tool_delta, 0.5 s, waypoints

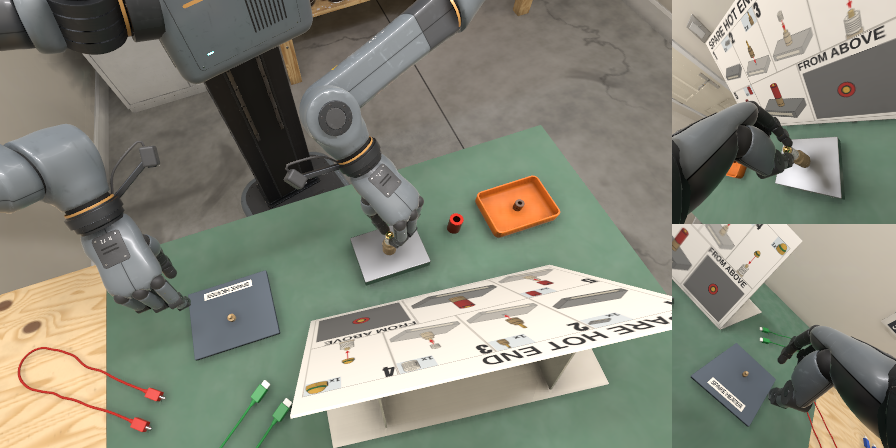R -301 510 172, 1 100 -5, 43 -5 -90, 24, tips 17 18 123, 26 74 125, 6 44 75, -13 41 67. L 24 568 272, 4 100 -3, -76 5 65, 0, tips 16 -36 123, 25 -59 124, 6 -44 72, -13 -40 64. Base. Camera 653, -10 88 46, 99 11 0

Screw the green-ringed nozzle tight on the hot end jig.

R500500500500500500501t500500500i500500500m500500500r500500500 L501498501499504579500t503487497i499513495m500500495r500500495 B500500500
